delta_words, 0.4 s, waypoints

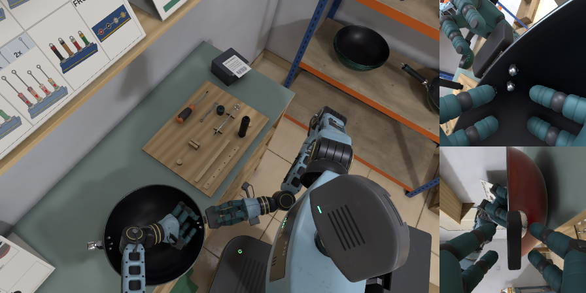R 84 1001 269, -97 6 -25, 5 100 2, 36, tips 19 -26 131, 19 26 131, -19 26 131, -19 -26 131. L 10 1032 263, 80 45 40, -8 74 -67, 31, tips 19 23 109, 19 -25 109, -19 -23 109, -19 23 109. Base. Camera 1090, 8 88 46, 100 -9 0

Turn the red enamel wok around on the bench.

R right 12 up 2 away 2 open 1t500500500i500501500m500500500r500500500 L right 0 close 2t500500500i500502500m500500500r500500500 B500500500
